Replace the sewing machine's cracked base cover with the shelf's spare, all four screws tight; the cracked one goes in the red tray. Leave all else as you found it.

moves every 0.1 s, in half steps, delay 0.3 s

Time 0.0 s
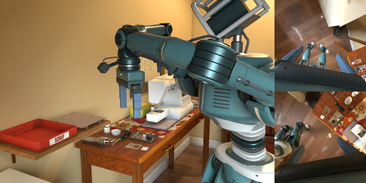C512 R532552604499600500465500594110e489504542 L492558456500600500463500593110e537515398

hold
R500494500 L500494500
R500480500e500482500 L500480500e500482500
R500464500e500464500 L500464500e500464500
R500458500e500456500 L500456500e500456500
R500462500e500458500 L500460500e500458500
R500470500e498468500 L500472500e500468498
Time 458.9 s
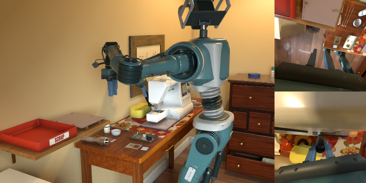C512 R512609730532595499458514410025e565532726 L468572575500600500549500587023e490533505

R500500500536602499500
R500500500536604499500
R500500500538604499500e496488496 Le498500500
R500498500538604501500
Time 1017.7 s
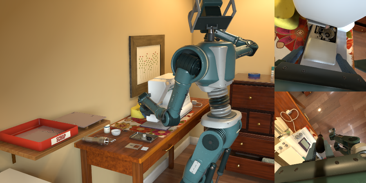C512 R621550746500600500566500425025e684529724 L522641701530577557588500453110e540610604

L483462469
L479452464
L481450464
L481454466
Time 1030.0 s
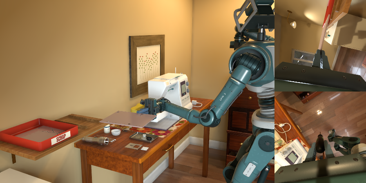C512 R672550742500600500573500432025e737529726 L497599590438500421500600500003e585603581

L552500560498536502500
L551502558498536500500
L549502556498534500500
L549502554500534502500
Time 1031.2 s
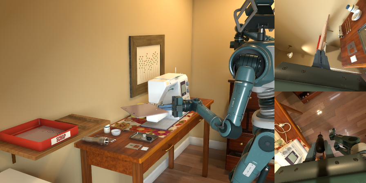C512 R672550742500600500573500432025e737529726 L527601624401500487500600500003e606611560

L544510538500536502500
L551514530500536500500
L558520521500536500500
L561524512500534502500
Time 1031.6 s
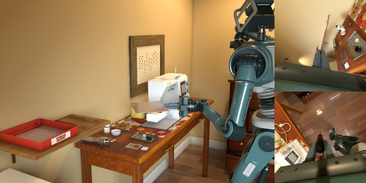C512 R672550742500600500573500432025e737529726 L536602635401500514500600499003e606610552

L565528508500534502500e497474442
L567530508500536500500
L565530508500536500500
L565532506500536500500
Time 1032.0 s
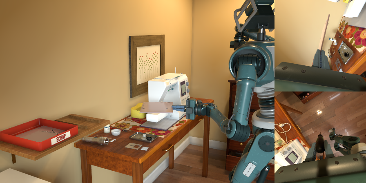C512 R672550742500600500573500432025e737529726 L549607639408500540500600499003e607605540

L559530507500532500500
L535518505500520500500
L510504501
L500500500
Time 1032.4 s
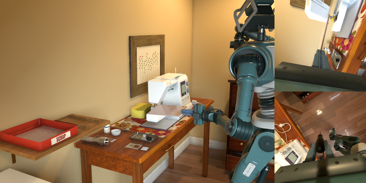C512 R672550742500600500573500432025e737529726 L563614640423501564500600499003e605599531

L500500500502500502500
hold
hold
hold
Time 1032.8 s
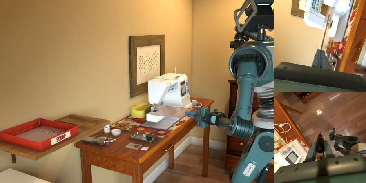C512 R672550742500600500573500432025e737529726 L566616640427501568501600499003e605598530

hold
L498496500
L498496502
hold
hold
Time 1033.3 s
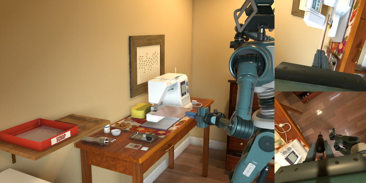C512 R672550742500600500573500432025e737529726 L566616641427500568500600500003e605598530

hold
R500504500 L500504500
R500518500e500518500 L500518500e498518500
R500534500e498536502 L500534500e496536500
R500542500e498546502 L500542500e498544500
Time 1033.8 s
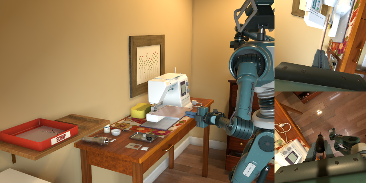C512 R672550742500600500573500432025e737529726 L566615641427500568500600500003e605599530

R500540500e500542500 L500540500e500542500
R500534500e500536500 L500532500e500536500
R500518500e498522500 L500518500e500522500
hold
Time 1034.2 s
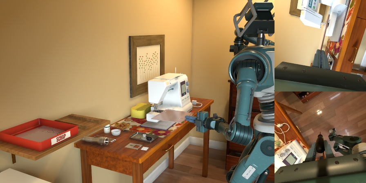C512 R672559742500600500573500432025e738537726 L566624641427500568500600500003e605607530

hold
hold
hold
L510510523
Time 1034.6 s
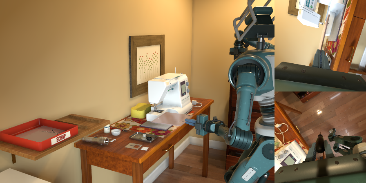C512 R672562742500600500573500432025e737540726 L566627641427500568500600500003e605610530

L520520546
L525524556
L525526554
L525526554
L525526554e503524558
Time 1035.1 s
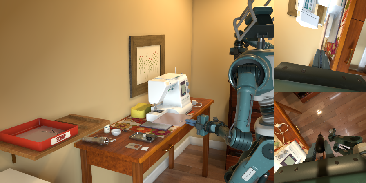C512 R672562742500600500573500432025e737540726 L569630647427500568500600500003e608615538

L525526554e483518560
L523526552e481514560
L518526545502500500500e489512553
L513524537e496510545
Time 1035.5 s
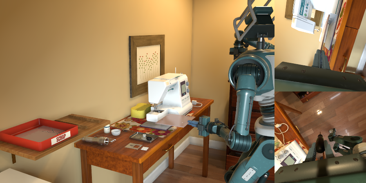C512 R672562742500600500573500432025e737540726 L574635659426500568500600500003e609621550

L509524527500500502500
L506522520
L503514510
L501506506
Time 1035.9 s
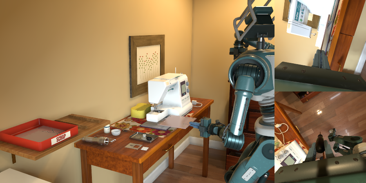C512 R672562742500600500573500432025e737540726 L578641668426500568500600501003e608623560

L500504502
L500502500500500500500
hold
L500498500
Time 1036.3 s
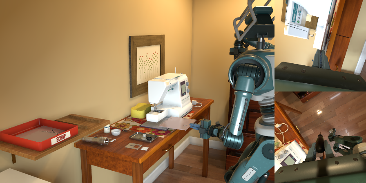C512 R672562742500600500573500432025e737540726 L578644671426499568500600500003e608624562

hold
hold
L497504506
L493506513500500498500
L489506515
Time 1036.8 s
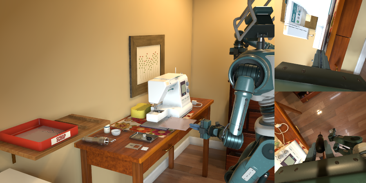C512 R672562742500600500573500432025e737540726 L578644671426500568500600500003e608624562

L487506513
L485504513500500500500
L485504513
L485502513
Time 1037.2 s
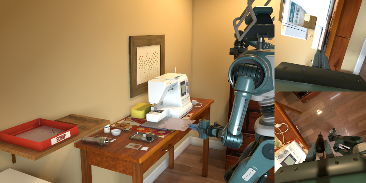C512 R672562742500600500573500432025e737540726 L576646674426501568501600500003e608624565

L485500511
hold
hold
L500498500
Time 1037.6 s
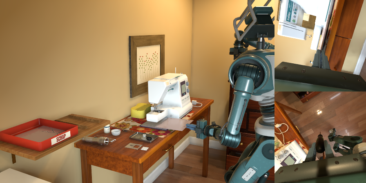C512 R672562742500600500573500432025e737540726 L573646676426501568501600499003e606624568

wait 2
L494500503
L489500507
L487498509
L487500507
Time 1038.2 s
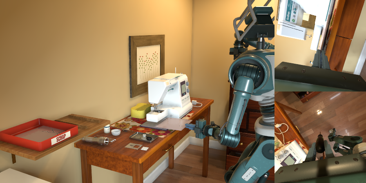C512 R672562742500600500573500432025e737540726 L572646677426501568501600499003e606624568

hold
L496498500
hold
hold
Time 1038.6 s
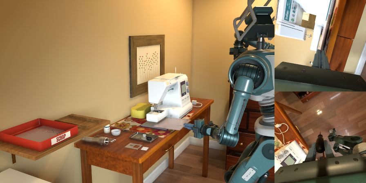C512 R672562742500600500573500432025e737540726 L569646678426501568501600499003e605624570

L492500505
L483500510
L479498512
L479498512
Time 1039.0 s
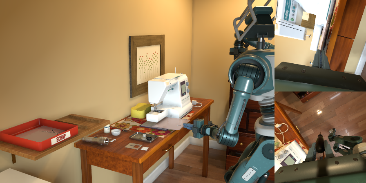C512 R672562742500600500573500432025e737540726 L569646678426501568501600499003e605623570

L481498512
L481500512
L481500512
L483500510
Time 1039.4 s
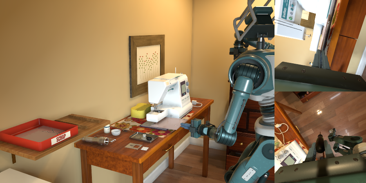C512 R672562742500600500573500432025e737540726 L564646681426501568501600499003e603623573

L489498507
L494500503
hold
hold
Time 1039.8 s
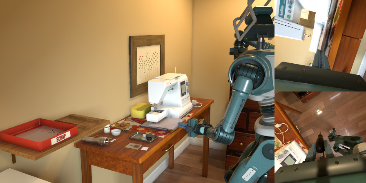C512 R672562742500600500573500432025e737540726 L561646683426501568501600499003e601623575

L500498500
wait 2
L493498507
L483498516
L482498518
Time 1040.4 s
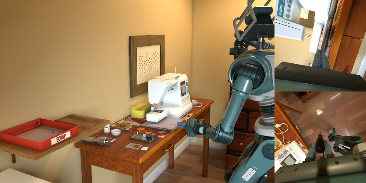C512 R672562742500600500573500432025e737540726 L560646684426501568501600499003e601622575

L484500518500500502500
L483500516
L485500513
L485500511
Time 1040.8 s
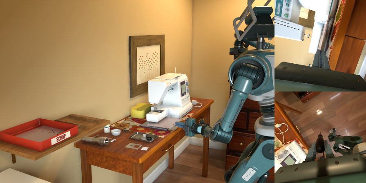C512 R672562742500600500573500432025e737540726 L557646687426501567501600499003e600622579

L487498511
L489498509502502502500
L491498509
L493500507
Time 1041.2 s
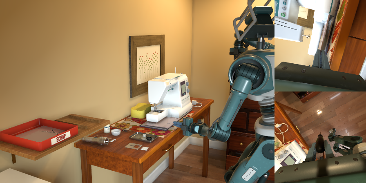C512 R672562742500600500573500432025e737540726 L553646689426501568501600499003e598621582

L496500502500500500500
hold
L500498500
hold
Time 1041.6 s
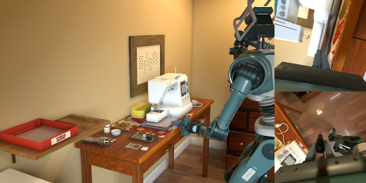C512 R672562742500600500573500432025e737540726 L552646691427500568500600500003e597620583

hold
hold
L502500502
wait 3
L500498500
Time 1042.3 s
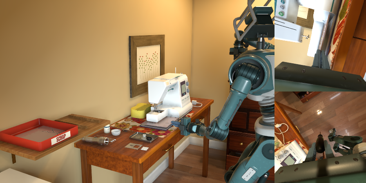C512 R672562742500600500573500432025e737540726 L552646691427501568501600500003e597621584

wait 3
L500500502
hold
L502498502
hold
hold
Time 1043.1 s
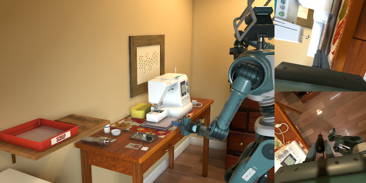C512 R672562742500600500573500432025e737540726 L552646692427501568501600500003e597620584

hold
hold
L500500502
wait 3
L500498500
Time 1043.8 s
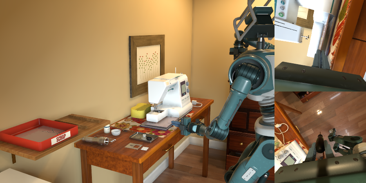C512 R672562742500600500573500432025e737540726 L552646692427501568501600500003e597620584

hold
hold
L502500502
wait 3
L502498502
hold
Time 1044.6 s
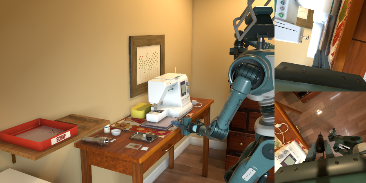C512 R672562742500600500573500432025e737540726 L552646692427500568501600500003e598621585

hold
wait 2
L502498504
hold
hold
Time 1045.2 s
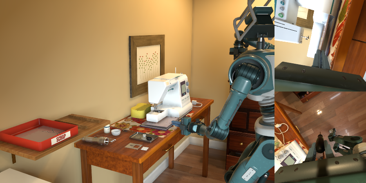C512 R672562742500600500573500432025e737540726 L552646692426501568501600500003e598621585

L500500502
hold
hold
L502498502
L502498504
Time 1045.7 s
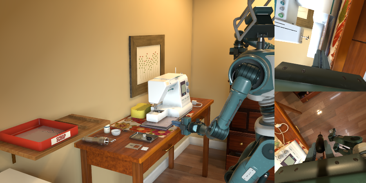C512 R672562742500600500573500432025e737540726 L552646693426500567501600500003e598621585

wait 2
L502498502500502500500
L500496500498500498500
L500496498498500496500
L500496498499502494500
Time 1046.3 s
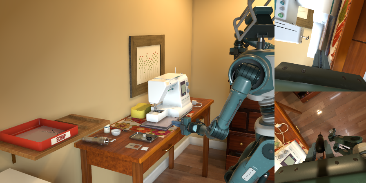C512 R672562742500600500573500432025e737540726 L552646693426501567501600500003e598621585

L500498500500500496500
L500498500498500498500
hold
L500498500500500498500
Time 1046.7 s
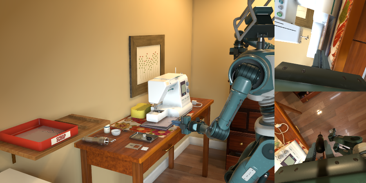C512 R672562742500600500573500432025e737540726 L552646693426505568504600498003e598621584

L500500500500500498500
L498500500500500498500
hold
hold
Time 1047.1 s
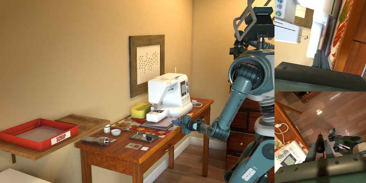C512 R672562742500600500573500432025e737540726 L552646693426507567506600497003e599621584

hold
L500498498500500498500
hold
L500500500
hold
L498500502
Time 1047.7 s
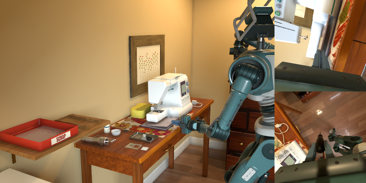C512 R672562742500600500573500432025e737540726 L552645693427508567507600496003e599621583

hold
hold
hold
hold
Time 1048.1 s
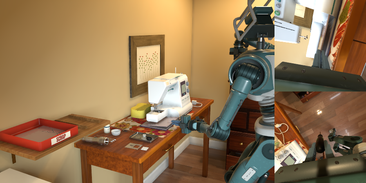C512 R672562742500600500573500432025e737540726 L552646693426508567507600496003e599621584

hold
L502500498
hold
hold
L500500500
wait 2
L498500500
hold
